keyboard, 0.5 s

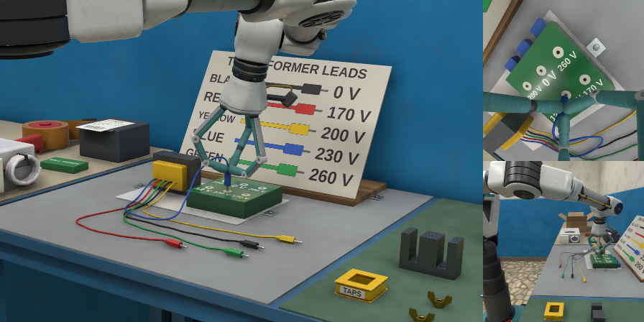R -18 381 1389, -16 97 18, -33 12 -94, 2, tips 0 -6 167, 5 3 166, -8 5 169. Camera 432, 0 24 97, 100 -2 0

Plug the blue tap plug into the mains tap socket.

> d1 f15 x2
